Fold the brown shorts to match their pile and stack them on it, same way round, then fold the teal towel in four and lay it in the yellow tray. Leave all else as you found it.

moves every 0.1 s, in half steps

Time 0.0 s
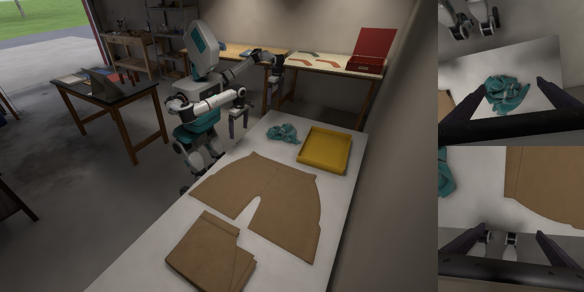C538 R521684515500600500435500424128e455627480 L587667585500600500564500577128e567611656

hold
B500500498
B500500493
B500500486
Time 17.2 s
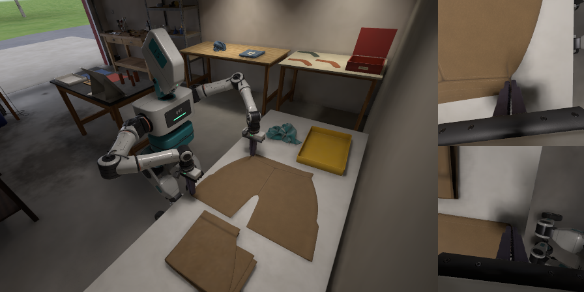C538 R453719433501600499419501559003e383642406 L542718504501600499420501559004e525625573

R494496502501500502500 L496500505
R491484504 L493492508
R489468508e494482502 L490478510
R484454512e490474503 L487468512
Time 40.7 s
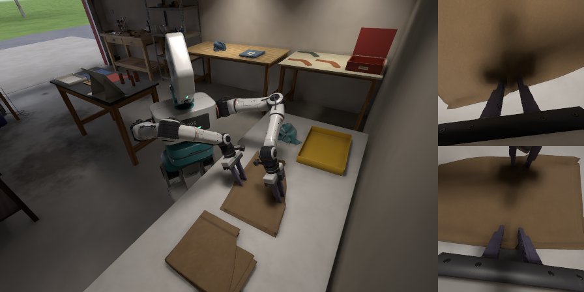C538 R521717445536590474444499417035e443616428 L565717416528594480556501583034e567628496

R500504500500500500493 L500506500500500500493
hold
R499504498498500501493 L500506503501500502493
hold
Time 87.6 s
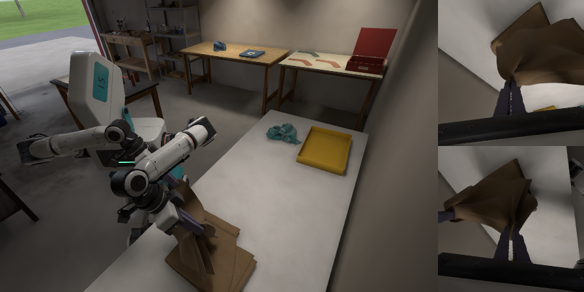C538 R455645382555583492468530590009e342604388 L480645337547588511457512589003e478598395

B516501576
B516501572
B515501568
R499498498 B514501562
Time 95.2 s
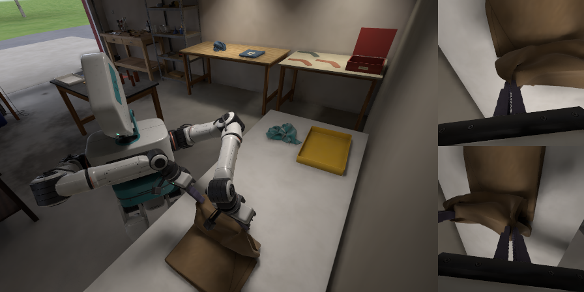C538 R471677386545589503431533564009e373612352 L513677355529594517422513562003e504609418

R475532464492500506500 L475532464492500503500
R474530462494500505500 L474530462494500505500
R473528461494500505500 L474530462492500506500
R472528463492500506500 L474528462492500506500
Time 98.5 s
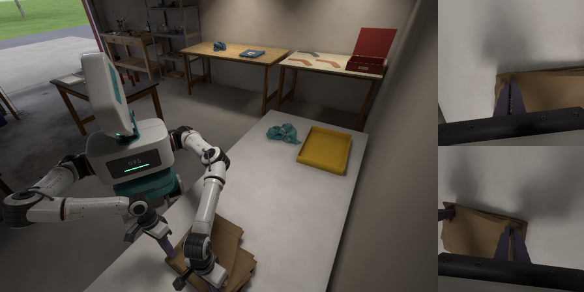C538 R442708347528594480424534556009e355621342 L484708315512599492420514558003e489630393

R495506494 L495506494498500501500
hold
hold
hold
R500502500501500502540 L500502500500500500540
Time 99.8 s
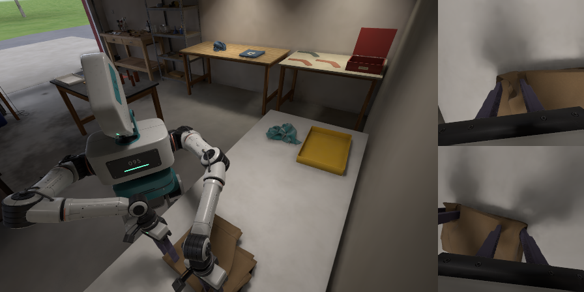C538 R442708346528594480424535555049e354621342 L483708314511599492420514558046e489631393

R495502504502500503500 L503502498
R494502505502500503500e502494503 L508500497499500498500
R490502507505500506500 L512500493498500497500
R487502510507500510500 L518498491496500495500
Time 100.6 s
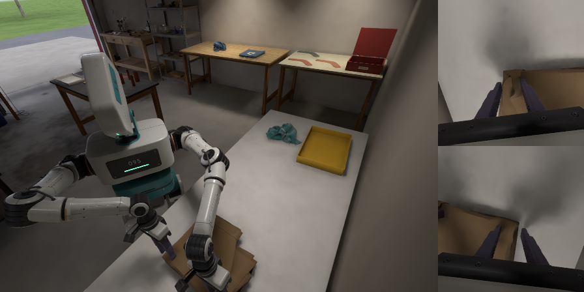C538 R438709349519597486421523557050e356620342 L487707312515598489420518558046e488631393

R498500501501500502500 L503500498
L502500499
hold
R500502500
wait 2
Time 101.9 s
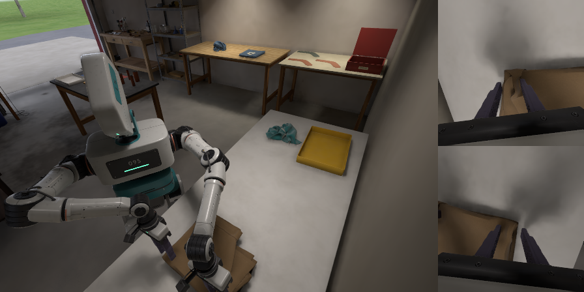C538 R437709349518597486421523557050e356621342 L488707312515598489420519558046e488631393

R494500505501500502500 L510500493499500496500
R492498506 L514500489496500495500
R490496507501500502500 L519500486495500494500
R489494508 L522500483494500492500
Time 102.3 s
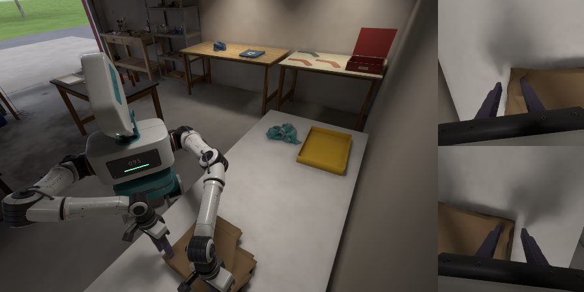C538 R436709351517598487421522557050e355620342 L491707309519597487421523557046e487631392

R489494508501500502500 L520500483494500492500
R490492507 L518498484494500492500
R493492508 L516498488495500494500
R495492506 L511500492496500495500
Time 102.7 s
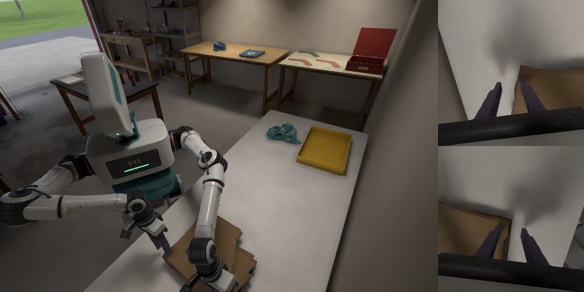C538 R434707353517598487421521558050e353619342 L495706306524596483422529556046e486632392

R498494504 L508500494498500497500
hold
L502500499499500498500
R500500500
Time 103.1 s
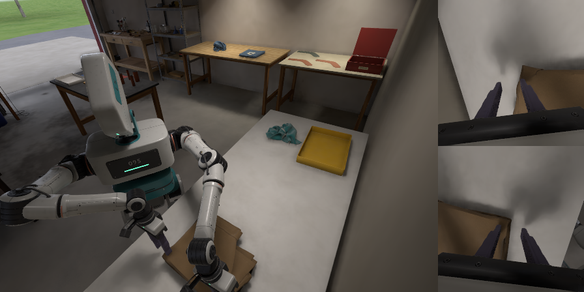C538 R434706353517598487421521558050e353618342 L496707305525595482423531556046e486632392

hold
R500498500 L500498500
R498484501 L500484500
R500466503 L501466504501500502500
R499446508 L498444511502500503500
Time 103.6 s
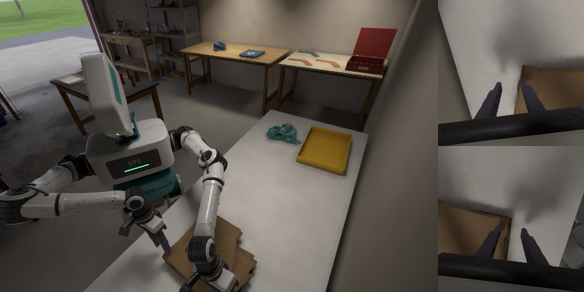C538 R433703353517598487421521558050e352617343 L496703306525595482423531556046e486630392

R497430512 L496428518505500506500
R496424515e488462517 L492422526506500508500e502456516
R499426518499500498500e489462518 L489424536507500510500
R503430523e492466519 L485430544507500510500
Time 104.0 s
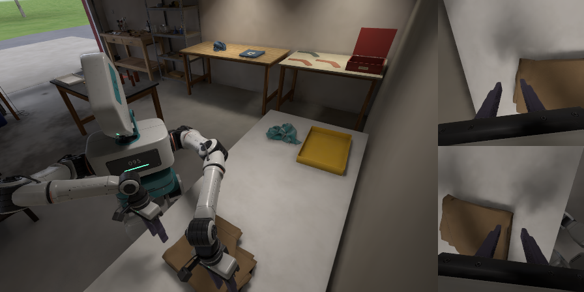C538 R433687356518598487421522557050e349609346 L494687311519597486421524557046e488621396

R504434525499500498500e496470518 L482434549507500510500
R504440525e499472518 L480438553507500510500
R503446528499500498500 L477444555507500510500
R503454528 L477454553507500510500
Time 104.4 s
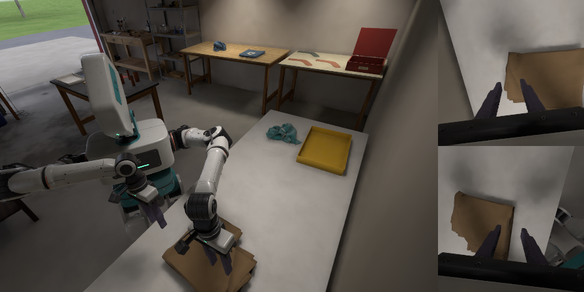C538 R434673362519597486421524557050e349603350 L490673323513599490420516558046e492613403

R504464522 L481464547506500508500
R504476515 L487476535
R502484513 L490486523504500502500
L494494512
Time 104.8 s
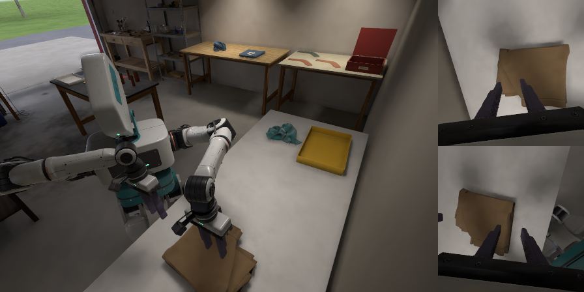C538 R435667366519597486421524557050e350600353 L487667331509599493420511559046e495609408

R500498500 L498498504501500502500
hold
hold
hold
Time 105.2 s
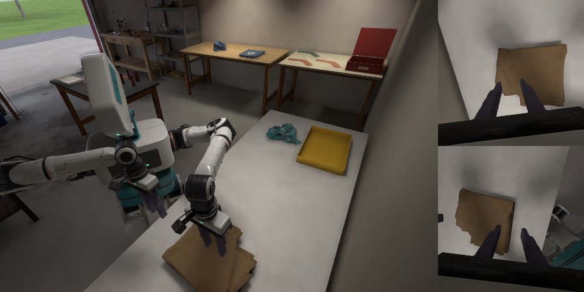C538 R435667366519597486421524557050e350600353 L487667332509599494420511559046e496609409

B499500495
B497500486
B495500477
L497500500 B492500468
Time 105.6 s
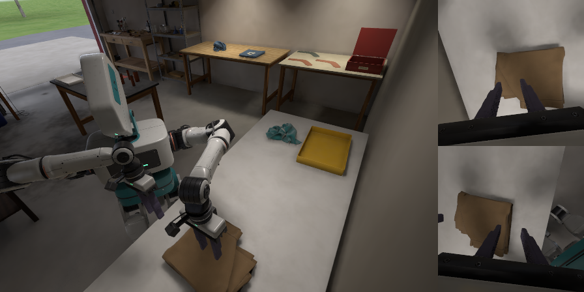C538 R431667366518597485424524560050e346600355 L482667329508599493422510562046e494609406

B490500459
L499500498 B489501450
R497500500 B488501443
L499500498 B486501437
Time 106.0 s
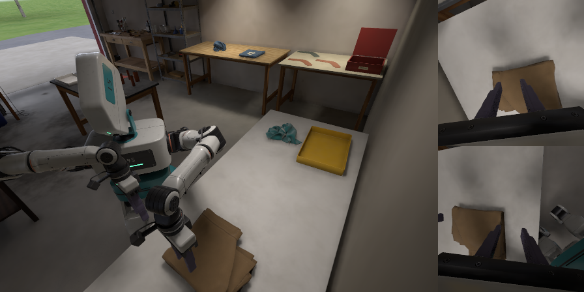C538 R417667365516597483433524571050e332600367 L462667321507599492432510572046e485609395

R498500501499502498500 B484501432
B483501427
R500498500500500500500 L498500501 B483501423
R499500498 B483501421
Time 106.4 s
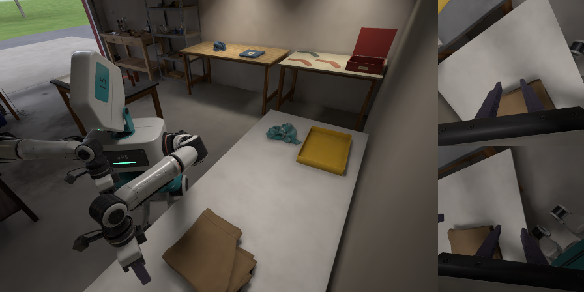C538 R396667368512597479451524584050e313600389 L430667315505599491449510586046e468609383

B482501420
B482501420
B482502421
B483502424
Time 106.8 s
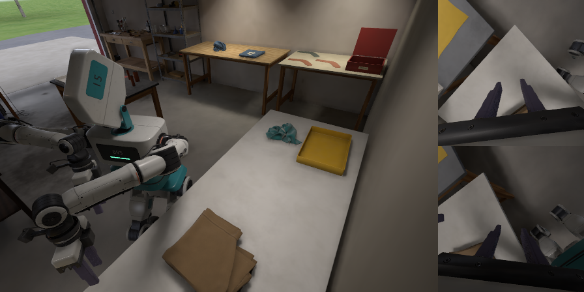C538 R374667377507597477473524593050e299600418 L394667317503599490472510595046e448609373

B484501428
B485501432
B486501438
L502500499 B487500444
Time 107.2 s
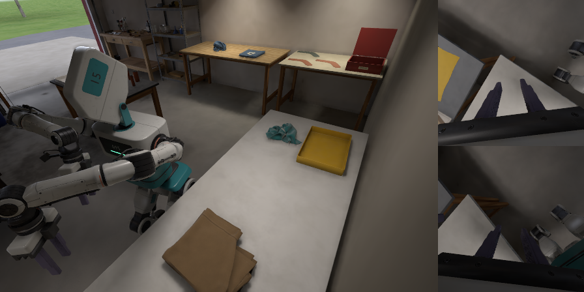C538 R358667388502597476493524597050e293600444 L365667326501599490492511599046e430609369

R502500499 B489500452
L502500499 B491500460
R502500499 B493501469
B495500478
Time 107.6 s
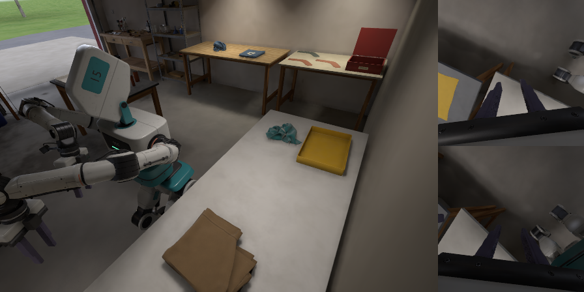C538 R350667397499597476505524597050e292600460 L349667334500599489505511599046e418609369

R502500499 L502500499 B497500487
R502500499 L502500499
B496500500
B489500501
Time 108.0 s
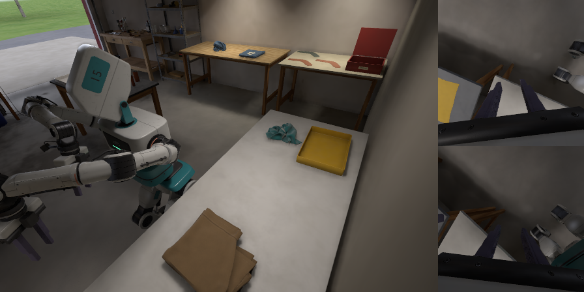C538 R349667398498597476507524597050e293600463 L347667335499599490507510599046e417609369

B482500500
B476500500
B471500500
B465500500
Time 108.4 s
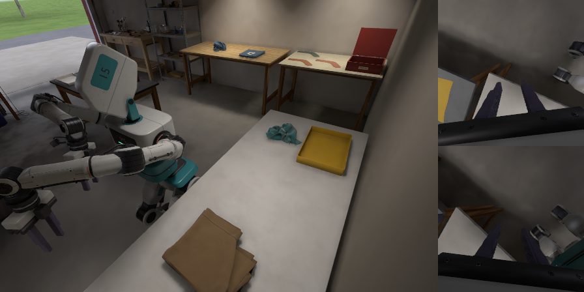C538 R355667406498597476507524597050e298600471 L353667343499599490507510599046e423609377

B459500500
B454500500
B450500500
B445500500
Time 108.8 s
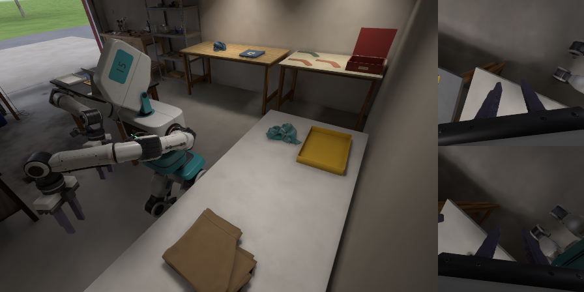C538 R366667422498597476507524597050e310600487 L364667360499599490507510599046e434609393

B441500500
B438500500
B435500499
B432500499
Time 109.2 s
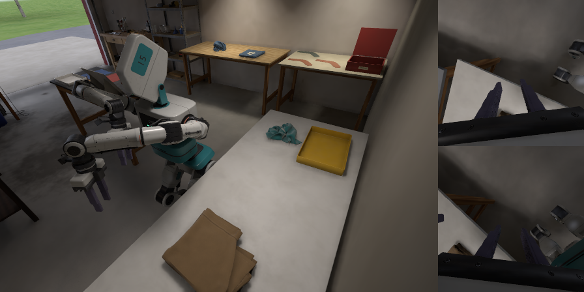C538 R382667444498597476507524597050e326600509 L380667382499599490507510599046e450609415

B430500500
B429500500
B428500500
B428500500
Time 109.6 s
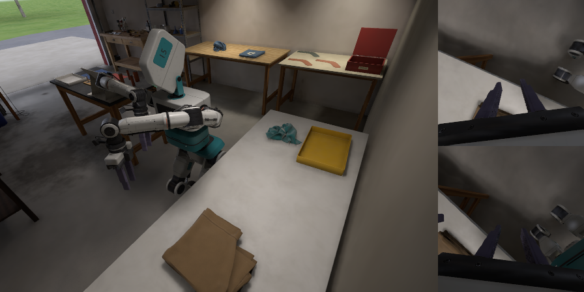C538 R400667470498597476508524597050e344600535 L398667407499599489507511599046e468609441

B428500500
B429500500
B430500500
B432500500
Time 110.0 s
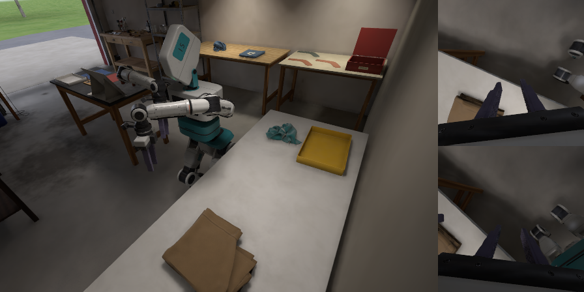C538 R419667496498597476508524597050e362600560 L417667433499599489507511599046e487609466

B434500500
B437500500
B441500500
B445500500
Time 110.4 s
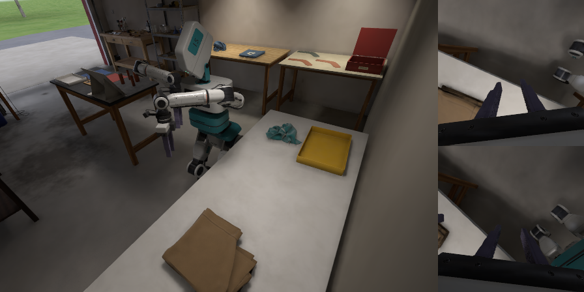C538 R435667518498597476508524597050e379600583 L433667456499599489507511599046e503609489

B449500500
B453500500
B459500500
B464500500
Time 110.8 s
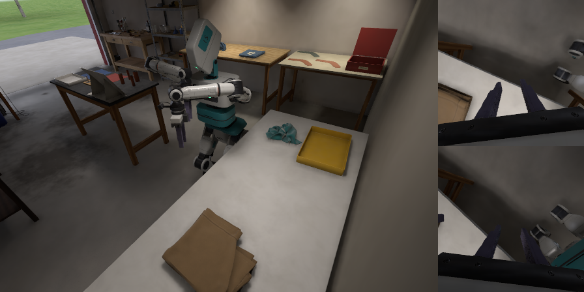C538 R447667535498597476508524597050e391600600 L445667473499599489507511599046e515609506

B470500500
B476500500
B482500500
B488500500
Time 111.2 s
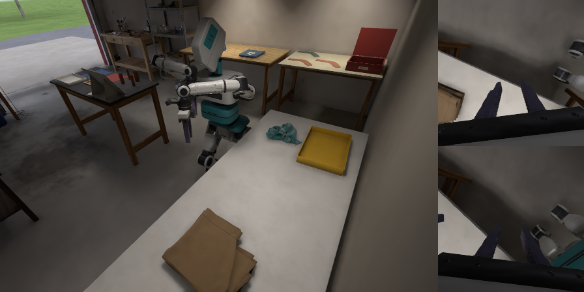C538 R454667544498597476508524597050e397600609 L452667481499599489507511599046e522609515

B494500500
B499500503
B500500509
B500500518
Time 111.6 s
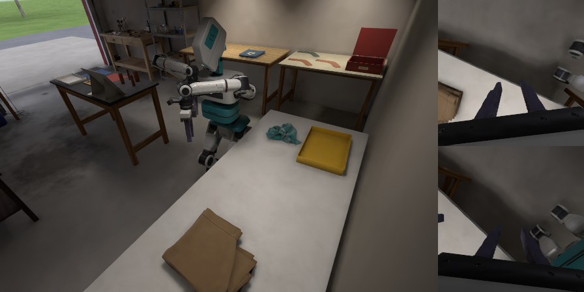C538 R455667545499597476506524597050e398600609 L454667482499599489506511599046e524609516

B500500526
L503500500 B500500534
B500500542
R502500499 B500500550
